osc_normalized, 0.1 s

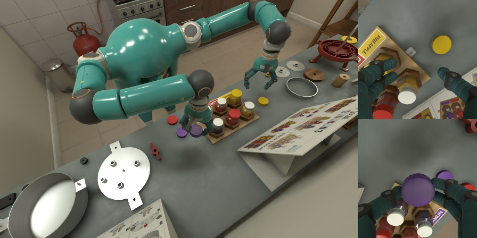R 507 5 936, -1 -1 -100, -82 -57 1, 40, tips 0 -29 145, 12 28 145, -12 28 147. L 446 375 925, 4 -1 -100, 71 71 2, 61, tips 0 40 145, 12 -38 146, -12 -38 146. Base. Camera 767 -181 1464, -53 24 -82, 49 87 -6

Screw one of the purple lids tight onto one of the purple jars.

[-0.011, 0.156, -0.007, -0.002, -0.004, 0.066, 0.60, 0.000, 0.000, 0.000, 0.000, 0.000, 0.000, 0.000, 0.000, 0.000, 0.039, 0.078, -0.055, -0.007, -0.002, 0.254, 0.03, 0.000, 0.000, 0.000, 0.000, 0.000, 0.000, 0.000, 0.000, 0.000, 0.000, 0.000, 0.000]
